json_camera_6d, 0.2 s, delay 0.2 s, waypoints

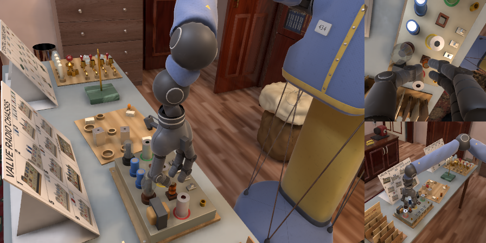R -27 144 731, -2 81 58, 69 -41 59, 12, tips 0 -17 174, 15 15 177, -15 19 178. Base. Camera 651, 8 -83 -55
{"arm": {"position": [-0.027, 0.144, 0.731], "rotation": [-0.721, -0.414, 0.556, 0.693, -0.410, 0.593], "gripper": 0.012, "thumb": [0.000, -0.017, 0.174], "index": [0.015, 0.015, 0.177], "middle": [-0.015, 0.019, 0.178]}, "base": [0.000, 0.000, 0.000]}

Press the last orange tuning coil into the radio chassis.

{"arm": {"position": [-0.029, 0.112, 0.731], "rotation": [-0.723, -0.414, 0.554, 0.691, -0.414, 0.593], "gripper": 0.015, "thumb": [0.000, -0.019, 0.176], "index": [0.015, 0.019, 0.178], "middle": [-0.015, 0.018, 0.178]}, "base": [0.000, 0.000, 0.000]}
